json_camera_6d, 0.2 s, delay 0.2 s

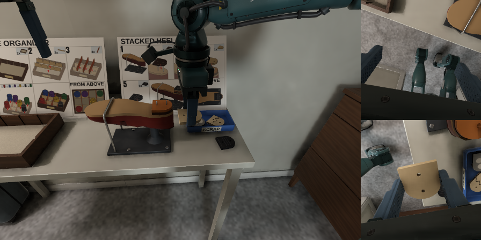R 21 -18 411, 0 80 60, -11 -60 79, 53. L -309 -121 301, 0 79 61, 98 -12 15, 110. Base. Camera 404, 0 -79 -61
{"right": {"position": [0.021, -0.018, 0.411], "rotation": [-0.994, 0.063, -0.089, -0.109, -0.599, 0.794], "gripper": 0.053}, "left": {"position": [-0.309, -0.121, 0.301], "rotation": [-0.191, -0.596, 0.780, 0.982, -0.116, 0.152], "gripper": 0.110}, "base": [0.000, 0.000, 0.000]}

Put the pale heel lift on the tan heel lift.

{"right": {"position": [-0.053, -0.052, 0.385], "rotation": [-0.997, 0.048, -0.068, -0.083, -0.601, 0.795], "gripper": 0.041}, "left": {"position": [-0.309, -0.122, 0.301], "rotation": [-0.191, -0.596, 0.780, 0.982, -0.116, 0.152], "gripper": 0.110}, "base": [0.000, 0.000, 0.000]}
